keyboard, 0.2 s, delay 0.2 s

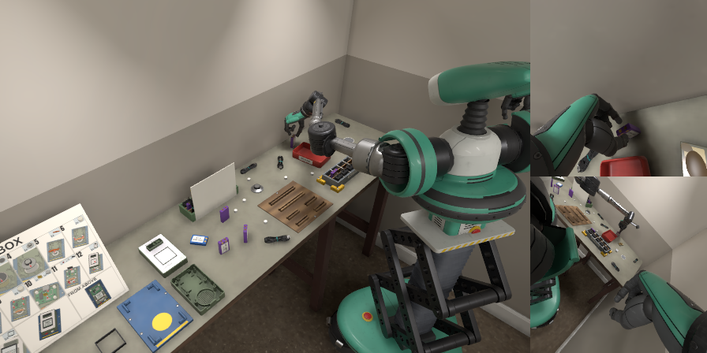R 864 642 1149, 0 100 1, -87 0 49, 3, tips 15 34 124, 16 60 125, 6 43 74, -10 40 66, -22 39 60. L 128 895 1451, 1 100 0, 93 -1 -37, 11, tips 15 -28 124, 15 -65 125, 7 -43 74, -10 -40 66, -22 -39 60. Base. Camera 964, 0 62 78, 100 0 0

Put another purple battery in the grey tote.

R> x1 L> f2
